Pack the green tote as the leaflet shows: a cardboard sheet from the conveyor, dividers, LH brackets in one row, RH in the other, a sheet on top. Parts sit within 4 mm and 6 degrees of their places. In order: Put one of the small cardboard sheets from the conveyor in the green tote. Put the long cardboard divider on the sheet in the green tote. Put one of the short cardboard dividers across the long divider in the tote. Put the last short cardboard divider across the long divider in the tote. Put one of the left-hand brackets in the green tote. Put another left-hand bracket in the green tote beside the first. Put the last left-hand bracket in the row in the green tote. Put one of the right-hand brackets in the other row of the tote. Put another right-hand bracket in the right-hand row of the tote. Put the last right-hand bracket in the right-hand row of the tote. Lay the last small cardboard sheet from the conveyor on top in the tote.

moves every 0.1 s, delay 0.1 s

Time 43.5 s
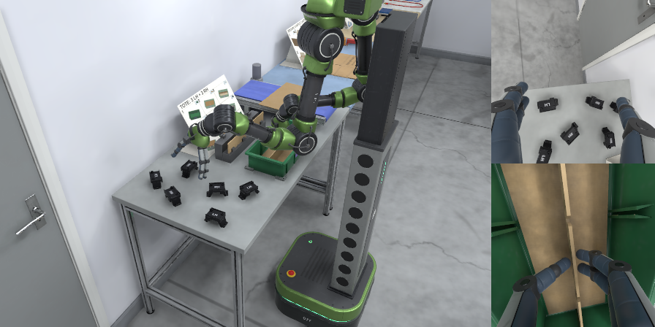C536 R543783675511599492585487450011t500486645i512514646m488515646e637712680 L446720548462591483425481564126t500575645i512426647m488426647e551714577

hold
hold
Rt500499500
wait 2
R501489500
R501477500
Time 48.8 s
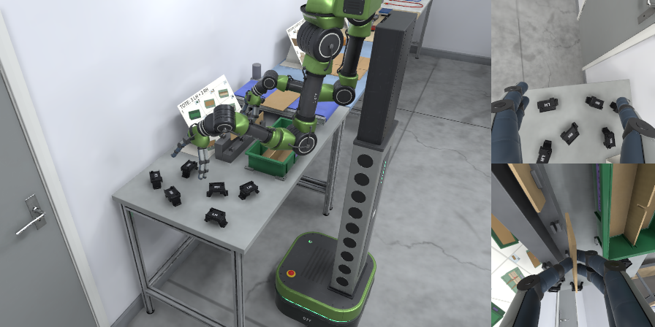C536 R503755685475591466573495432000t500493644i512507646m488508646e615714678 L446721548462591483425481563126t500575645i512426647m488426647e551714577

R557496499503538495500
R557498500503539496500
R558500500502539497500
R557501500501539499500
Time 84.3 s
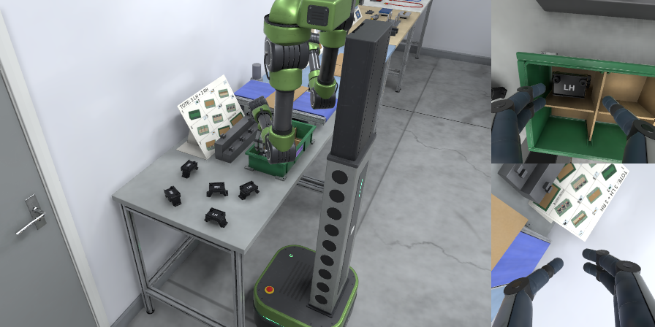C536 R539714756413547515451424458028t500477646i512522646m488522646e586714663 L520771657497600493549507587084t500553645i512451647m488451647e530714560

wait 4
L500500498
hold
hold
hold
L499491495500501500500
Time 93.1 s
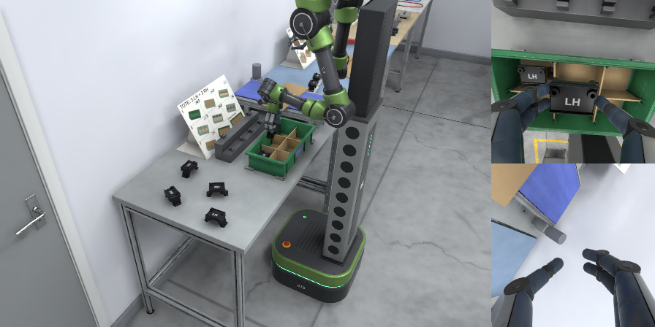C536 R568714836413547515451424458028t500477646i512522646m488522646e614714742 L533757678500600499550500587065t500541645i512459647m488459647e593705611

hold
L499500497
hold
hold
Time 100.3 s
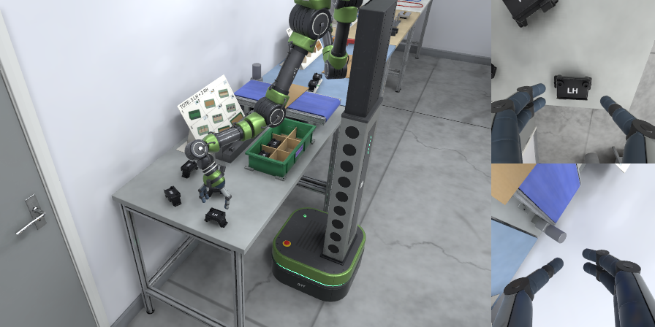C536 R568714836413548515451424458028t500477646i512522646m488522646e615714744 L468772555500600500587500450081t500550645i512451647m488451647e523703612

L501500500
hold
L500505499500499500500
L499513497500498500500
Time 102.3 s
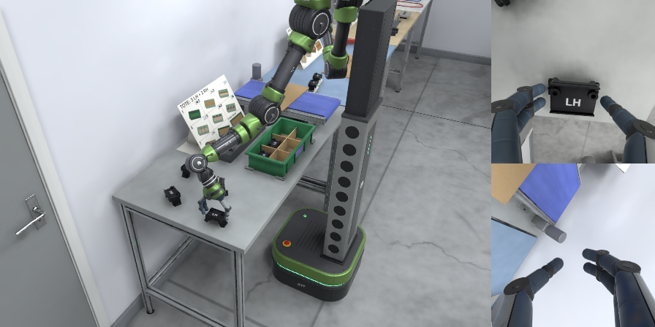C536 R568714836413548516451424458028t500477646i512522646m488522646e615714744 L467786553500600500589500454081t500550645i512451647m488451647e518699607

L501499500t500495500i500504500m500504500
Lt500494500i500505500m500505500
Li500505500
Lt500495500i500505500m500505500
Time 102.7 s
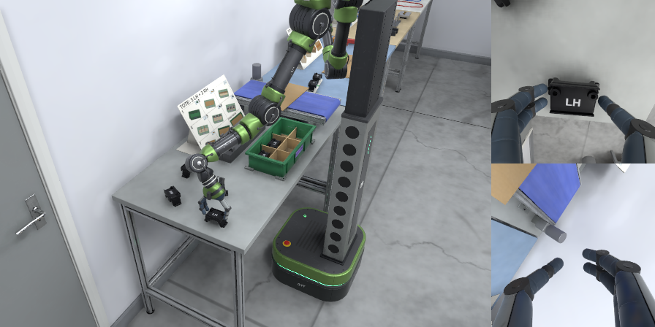C536 R568714836413548516451424458028t500477646i512522646m488522646e615714744 L467786554500600500589500454074t500546645i512455647m488454647e518699608

Lt500495500i500505500m500505500
Lt500495500i500505500m500505500
Lt500500501i500501500m500501500
Lt500495500i500504500m500503500
Lt500489499i500508500m500507500
Lt500485498i500511499m500511499
L501497500
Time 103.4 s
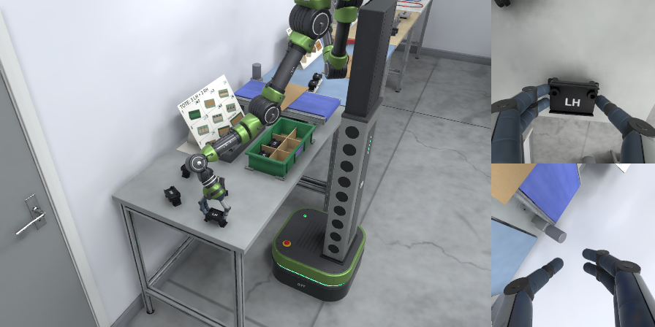C536 R568714836413548516451424458028t500477646i512522646m488522646e615714744 L467785553500600500589500454065t500541645i512459647m488458647e518699608

L501489500t500486498i500512499m500512499
L502478502
L507465511499500502500
L513456523497499505500
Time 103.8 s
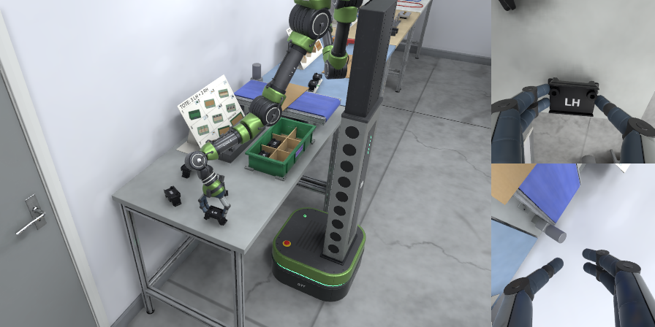C536 R568714836413548516451424458028t500477646i512522646m488522646e615714744 L467781554500600500589500454065t500541645i512459647m488459647e519700608

L521454536494497510500
L527455546492494516500
L531460554490487523500
L533464557490479528500
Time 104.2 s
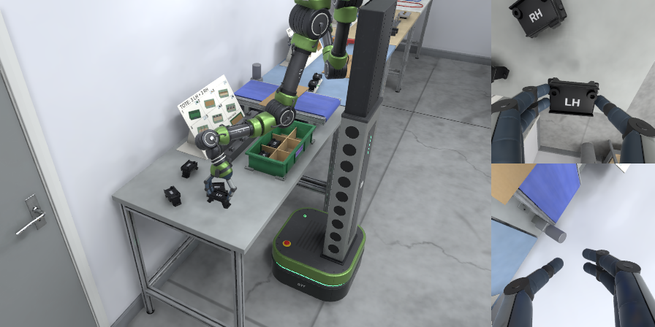C536 R568714836413548516451424458028t500477646i512522646m488522646e615714744 L474765568483598490590512459065t500541645i512459647m488459647e541712625

L532471555492471530500
L529477550496465529500
L526483546500461527500
L523487542503458525500
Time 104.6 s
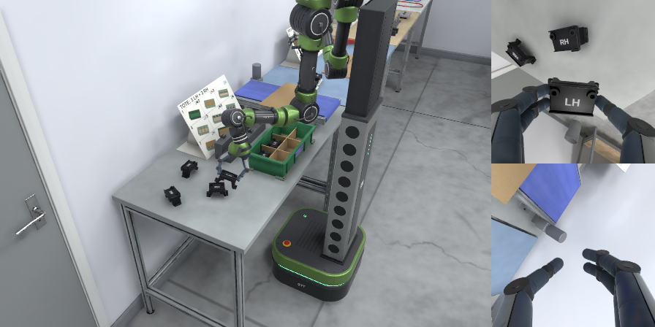C536 R568714837413548516451424458028t500477646i512522646m488522646e615714744 L483757583460588474592537486065t500541645i512459647m488459647e561714638

L520490538506457521500
L517493535509455517500
L515495532511455514500
L514496531513454513500
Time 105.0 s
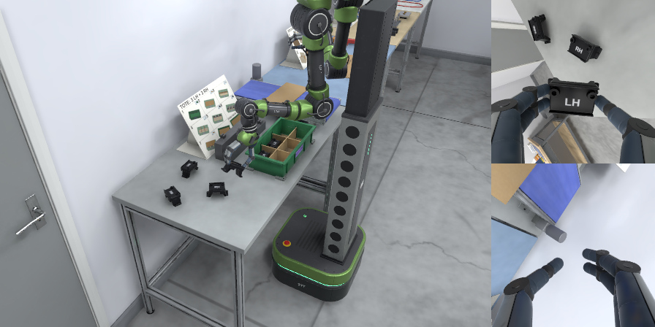C536 R568714837413548515451424458028t500477646i512522646m488522646e615714744 L490753597459580456571558539065t500541645i512459647m488459647e579712644

L514496532514454510500
L515496533515454506500
L516497533516454502500
L516497534517454501500
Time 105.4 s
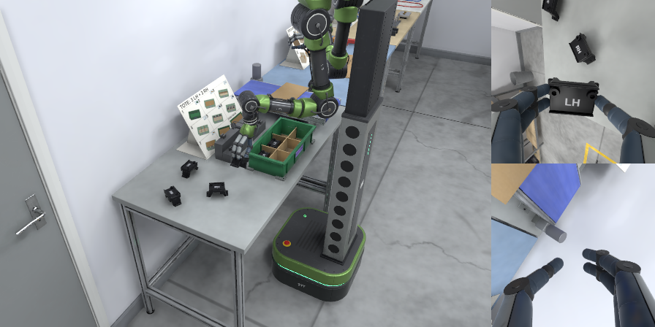C536 R568714837413548515451424458028t500477646i512522646m488522646e615714744 L494751607474583451539555574065t500541645i512459647m488459647e583711644

L518497537518455497500
L521497542518456493500
L524497549518459488500
L526498554517463485500
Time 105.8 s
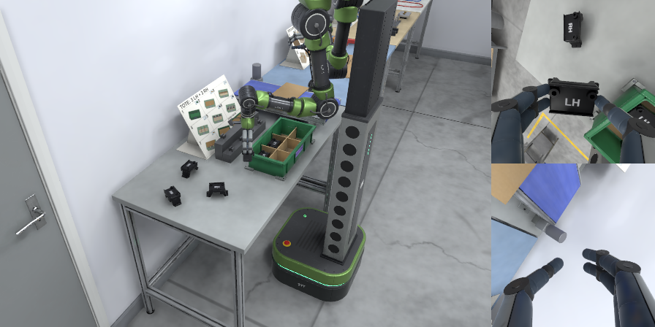C536 R568714837413548515451424458028t500477646i512522646m488522646e615714744 L501751620502592462496538592065t500541645i512459647m488459647e583711642

L529499559515473483500
L531501563513484482500
L532502566511499483500
L533503567509513486500
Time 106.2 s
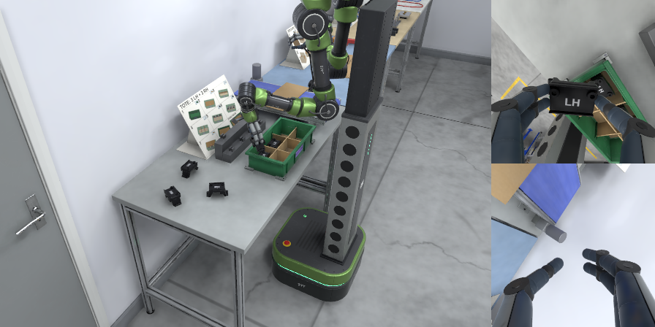C536 R568714837413548515451424458028t500477646i512522646m488522646e615714744 L512751641529594481474526593065t500541645i512459647m488459647e584711639

L534502565508527492500
L536503562509536498500
L537503558512542504500
L538503554515543509500
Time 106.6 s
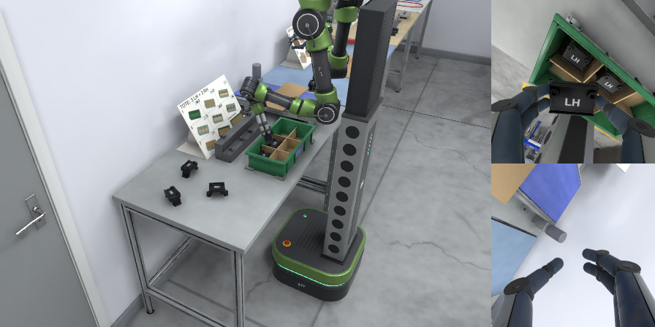C536 R568714837413548515451424458028t500477646i512522646m488522646e615714744 L523751663531593480506519598065t500541645i512459647m488459647e585711630

L538504555518540511500
L538506558519536512500
L536508560519528510500
L535509560517520508500
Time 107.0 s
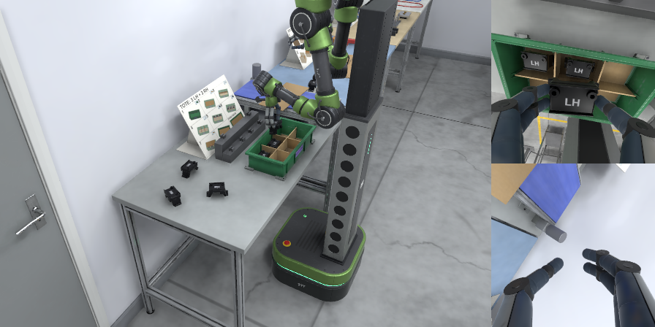C536 R568714837413548515451424458028t500477646i512522646m488522646e615714744 L535753682511599488548506588065t500541645i512459647m488459647e585709618

L531509555514510505500
L527509548511502503500
L521507538508494502500
L515505528505489502500
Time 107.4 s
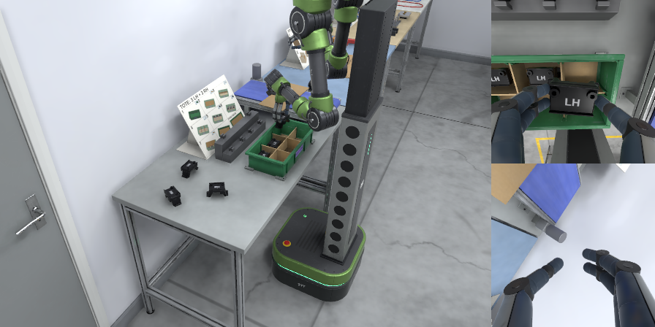C536 R568714837413548515451424458028t500477646i512522646m488522646e615714744 L546757702504600502556496583065t500541645i512459647m488459647e575709611

L509502516503491501500
L504501507
L501500502501498500500
L500500500
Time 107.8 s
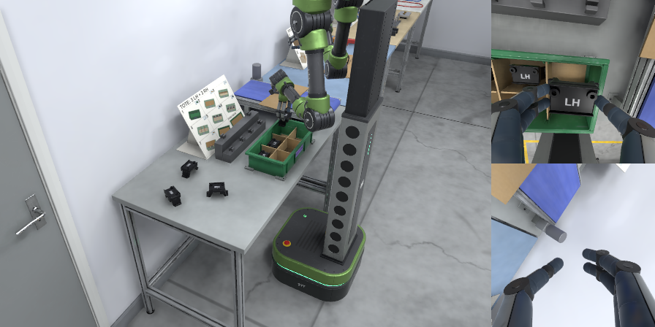C536 R568714837413548515451424458028t500477646i512522646m488522646e615714744 L549757706503600504549495587065t500541645i512459647m488459647e573709610

hold
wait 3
L500500498
hold
L500500498
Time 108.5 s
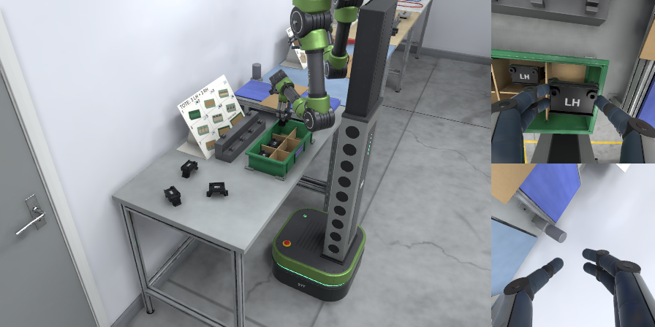C536 R568714837413548515451424458028t500477646i512522646m488522646e615714744 L548757706503600505549495587065t500541645i512459647m488459647e573709610

hold
hold
L501509498
L501519498
L501531498
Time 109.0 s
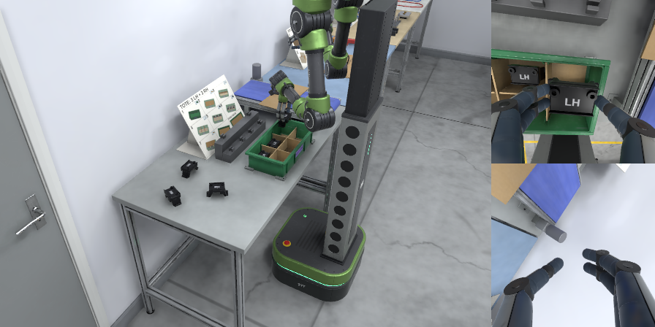C536 R568714837413548515451424458028t500477646i512522646m488522646e615714744 L548759706503600504549495587065t500541645i512459647m488459647e573709610

L500537499
L500539499501499501500
L500537499
L501530499
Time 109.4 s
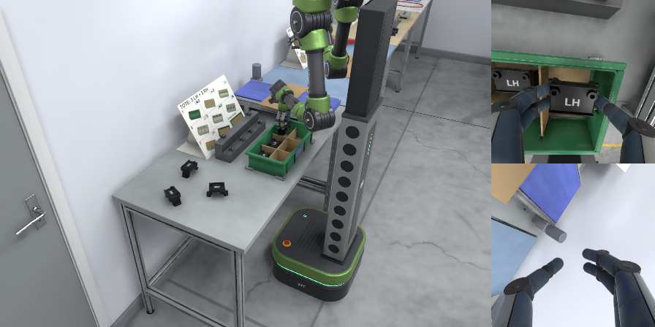C536 R568714837413548515451424458028t500477646i512522646m488522646e615714744 L548773706503600505548495587065t500541645i512459647m488459647e573709609

L501523499500500500500
L500517499
L500513499
L500508499
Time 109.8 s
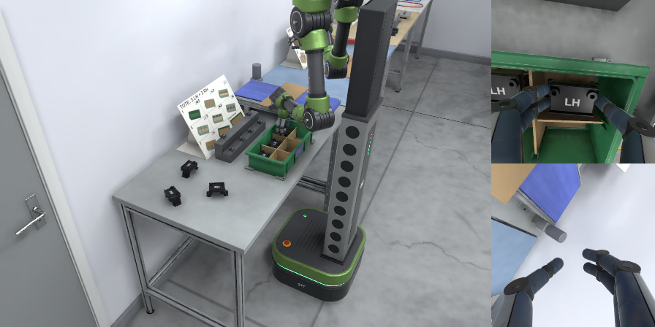C536 R568714837413548515451424458028t500477646i512522646m488522646e615714744 L548780706503600505549495587065t500541645i512459647m488459647e572710610

hold
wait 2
L501501499t500493499i500506499m500506499
Lt500499500i500500501m500500501
Lt500502500i500498500m500498500
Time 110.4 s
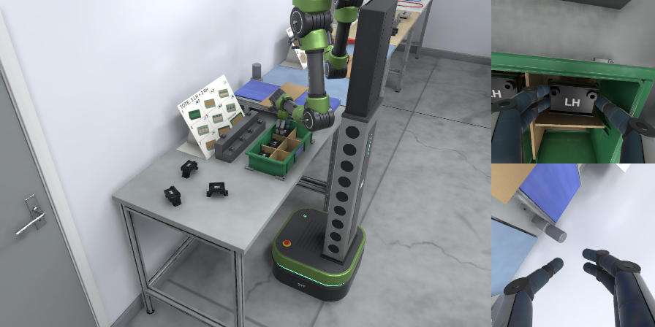C536 R568714837413548515451424458028t500477646i512522646m488522646e615714744 L548781706503600505548495587065t500541645i512459647m488459647e572710611

L500499498t500503500i500497500m500497500
L499495497t500504500i500496500m500496500
L499490495t500508500i500492500m500492500
L498483494t500508500i500491499m500491499
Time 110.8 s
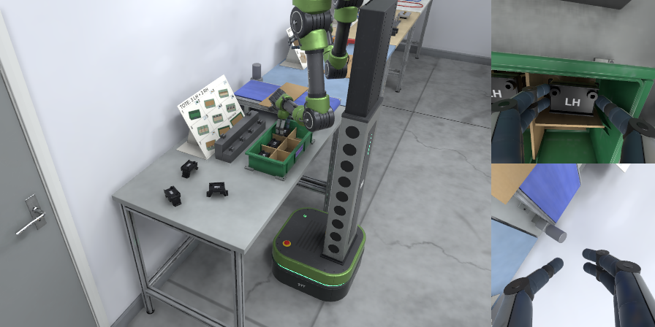C536 R568714837413548515451424458028t500477646i512522646m488522646e615714744 L548780706503600505548495587070t500544645i512457647m488457647e573710610

L498478494t500505500i500491499m500492499
L498475495i500493499m500493499
L499477496i500499500m500499500
L499484497i500502500m500502500
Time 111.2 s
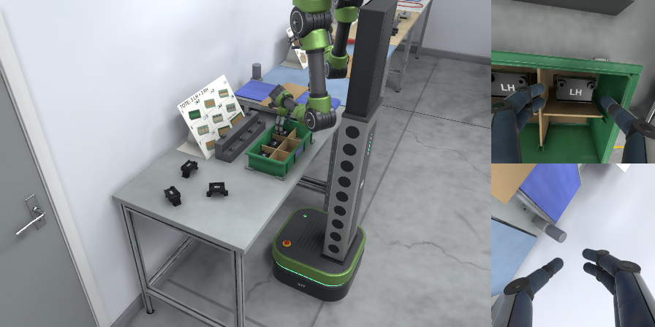C536 R568714837413547515451424458028t500477646i512522646m488522646e615714744 L548774705503600505549495587084t500550645i512448646m488449646e574709609

Li500504500m500503500
L500497499m500503500
hold
hold
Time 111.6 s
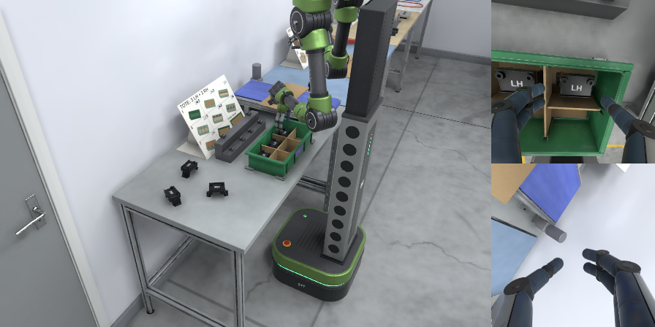C536 R568714837413548515451424458028t500477646i512522646m488522646e615714744 L547770704503600505548495587082t500550645i512451646m488450646e575709608

hold
L499491497501499499500i500499500
L496485493501498498500
L488484482499495497500
L480489471496492496500
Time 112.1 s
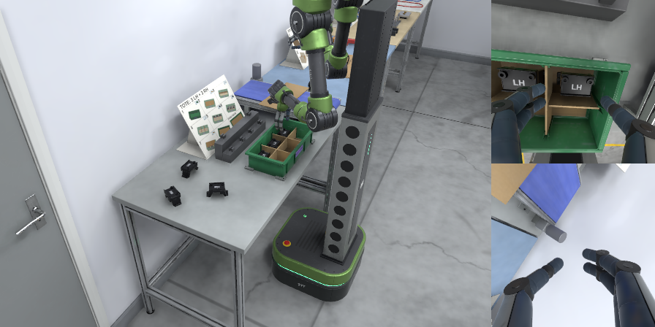C536 R568714837413548515451424458028t500477646i512522646m488522646e615714744 L547768703504600505548494588082t500550645i512451646m488451647e575708608

L471493459493487495500
L465496452490484494500
L461497447488481492500
L458498444487479491500
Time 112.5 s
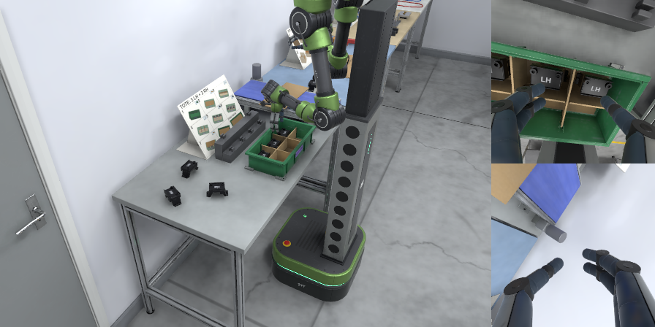C536 R568714837413547515451424458028t500477646i512522646m488522646e615714744 L536765690510599499533498594082t500550645i512451646m488451647e586708614

L456498443487477489500
L455498441488475488500
L456498441490471490500
L457498440492467494500
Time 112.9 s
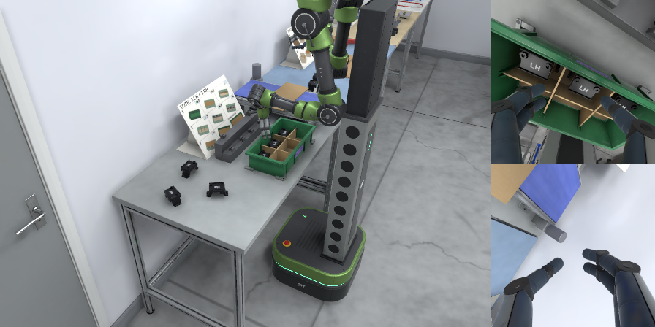C536 R568714837413547515451424458028t500477646i512522646m488522646e615714744 L522764671525596490507508599082t500550645i512451646m488451647e586710629

L458499439494462500500
L459500438495459505500
L460501439495457509500
L461501439495456511500
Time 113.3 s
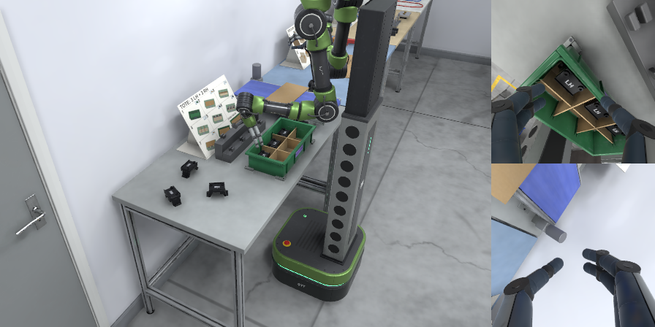C536 R568714837413548515451424458028t500477646i512522646m488522646e615714744 L509764654529596496469513594082t500550645i512451646m488451647e584711637

L461503440494456513500
L461504441494456513500
L460506441494457513500
L460507441494459512500
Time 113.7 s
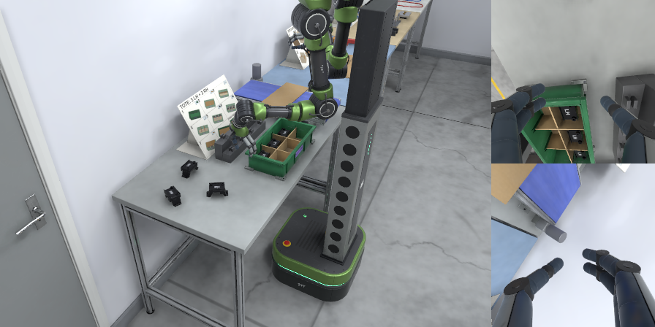C536 R568714837413548515451424458028t500477646i512522646m488522646e615714744 L495765634517598503425511566082t500550645i512451646m488451647e582712643

L460508442495462510500
L462509443495466508500
L464510447496469506500
L467510453496472505500
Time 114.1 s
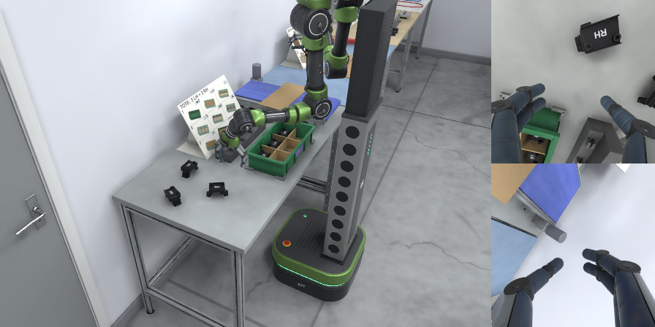C536 R568714837413548515451424458028t500477646i512522646m488522646e615714744 L480768613503600503402503521082t500550645i512451646m488451647e572713643

L472509461497476503500
L477508468497479502500
L483506476498482501500
L488504483499485500500
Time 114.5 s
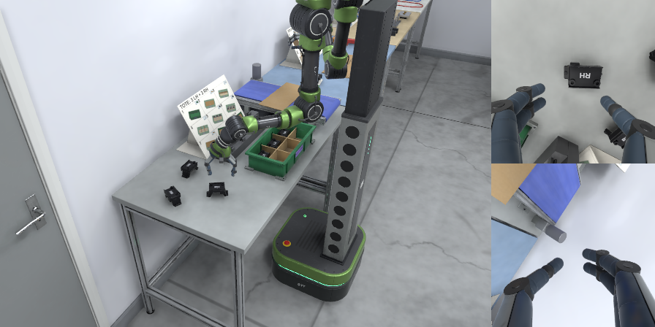C536 R568714837413548515451424458028t500477646i512522646m488522646e615714744 L471771601500600501400500496082t500550645i512451646m488451647e566714640

L493502490499490500500
hold
hold
hold
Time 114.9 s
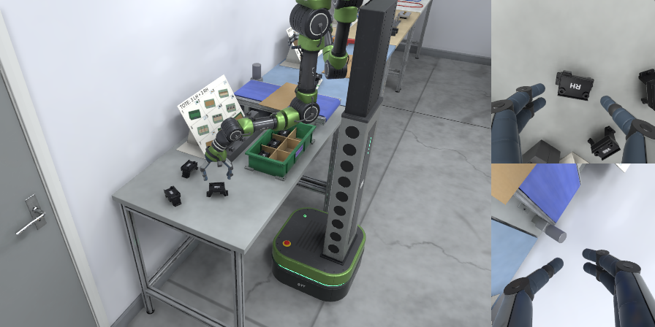C536 R568714836413548515451424458028t500477646i512522646m488522646e615714744 L467772597500600500402500482082t500550645i512451646m488451647e562714638

L501500499500500500500
hold
L496499496
L487498491500502500500
L473497482500503500500
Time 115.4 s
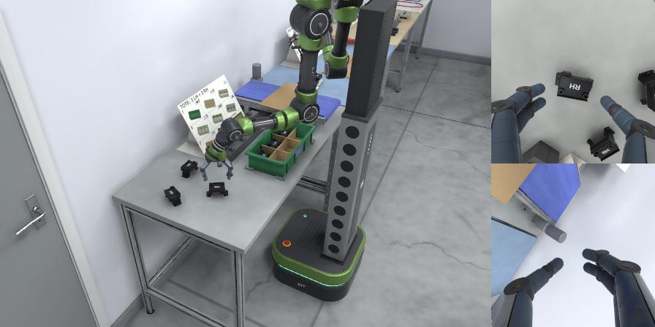C536 R568714837413548515451424458028t500477646i512522646m488522646e615714744 L467772596500600500402500482082t500550645i512451646m488451647e560714637

L458497473500505500500
L450498468500506500500
L449499467500506500500
L457500472500505500500
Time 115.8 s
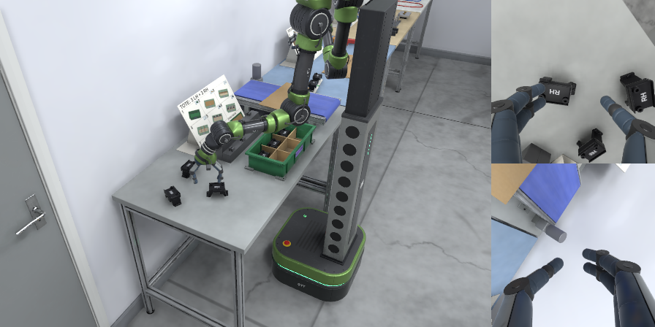C536 R568714837413548515451424458028t500477646i512522646m488522646e615714744 L455771589500600500401500487082t500550645i512451646m488451647e549713631

L468501479500504501500
L481500487
L491499494
L497499498
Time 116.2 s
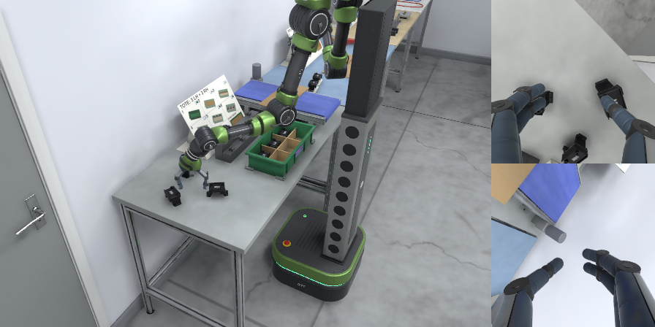C536 R568714836413548515451424458028t500477646i512522646m488522646e615714744 L442772581500600500400500492082t500550645i512451646m488451647e536710624

hold
hold
hold
hold
hold
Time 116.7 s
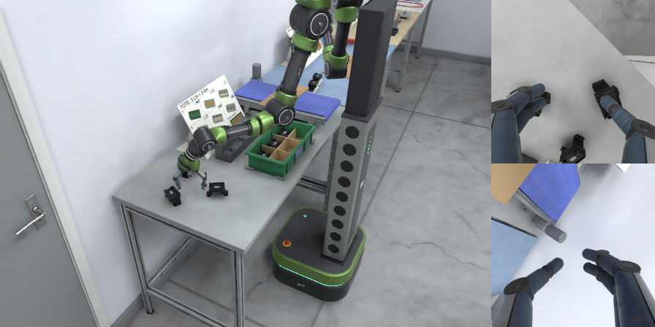C536 R568714836413548515451424458028t500477646i512522646m488522646e615714744 L441772581500600500400500492082t500550645i512451646m488451647e535710623

L502499501
hold
hold
hold
hold
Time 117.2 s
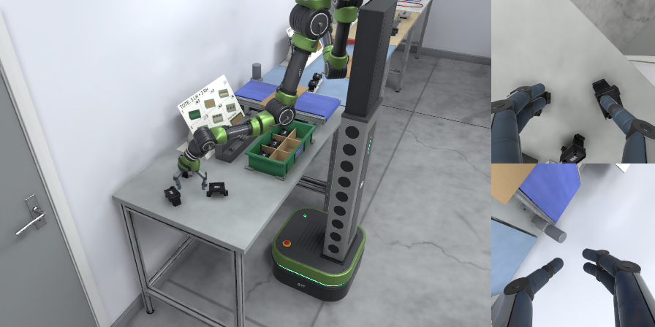C536 R568714836413548515451424458028t500477646i512522646m488522646e615714744 L441772581500600500400500492082t500550645i512451646m488451647e535710623

B498496500
B493486500
B485472501
B479461501
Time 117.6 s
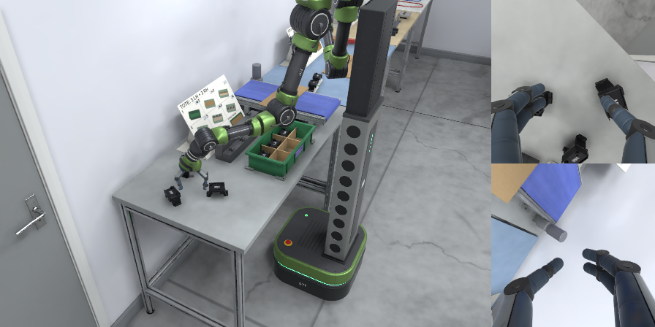C536 R570714838414548516450424458028t500477646i512522646m488522646e617714746 L444773583500600500400500492082t500550645i512451646m488451647e537710625

L508493504 B477455500
B478456500
B481464501
B488477501
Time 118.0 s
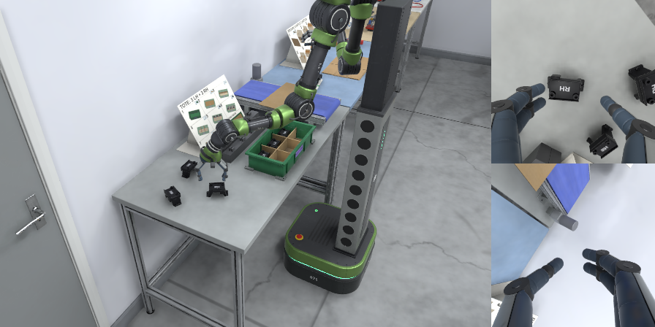C536 R591714851413547515451423458028t500477646i512522646m488522646e634714757 L465770595499600499400499492082t500550645i512451646m488451647e555710636

hold
hold
hold
hold
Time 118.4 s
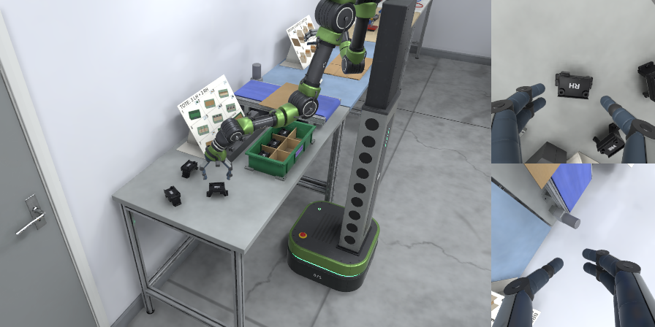C536 R592714852413548515451424458028t500477646i512522646m488522646e640714760 L466772596500600500400500492082t500550645i512451646m488451647e559709639

hold
hold
hold
hold
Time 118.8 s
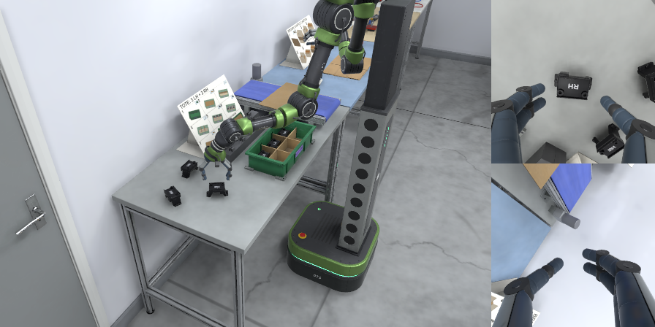C536 R593714853413547515451424458028t500477646i512522646m488522646e640714760 L467771597500600500400500492082t500550645i512451646m488451647e560710639

hold
hold
hold
hold
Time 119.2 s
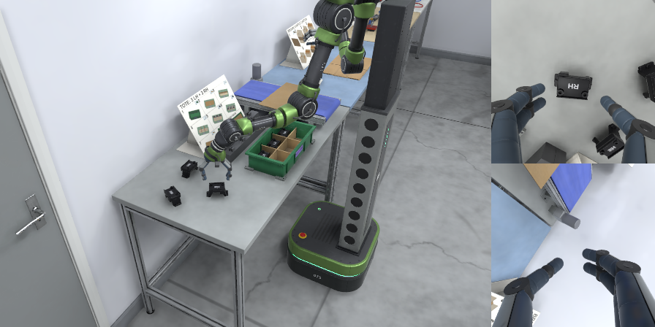C536 R592714852413548515451424458028t500477646i512522646m488522646e640714760 L466772596500600500400500492082t500550645i512451646m488451647e560710639

hold
L502507502
L501517503
L501527504500501500500
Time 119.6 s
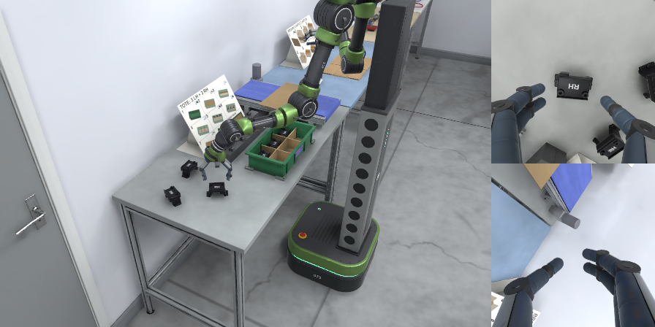C536 R593714852413547515451424458028t500477646i512522646m488522646e640714760 L467773597500600500400500492082t500550645i512451646m488451647e560710639

L501530503
L501527501
L501521500
L502513500
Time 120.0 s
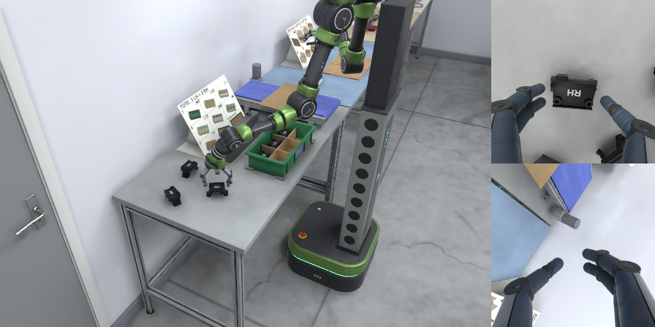C536 R592714852413548515451424458028t500477646i512522646m488522646e640714760 L466783598500600500400500493082t500550645i512451646m488451647e559709639

hold
hold
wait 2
Lt500495500i500506500m500505500
hold
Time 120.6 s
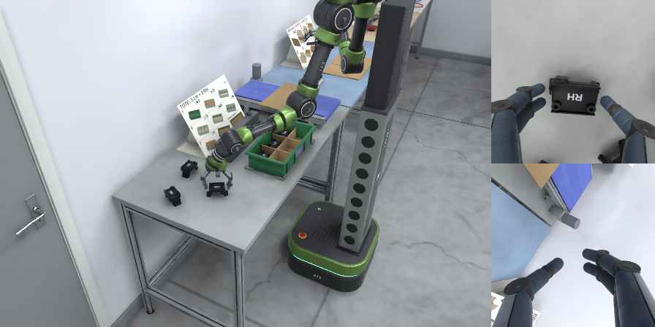C536 R592714852413548515451424458028t500477646i512522646m488522646e640714760 L467785598500600500400500493080t500549645i512451646m488452647e559709638

Lt500495500m500505500
Lt500495500i500505500m500505500
Lt500495500i500505500m500505500
Lt500495500i500505500m500505500
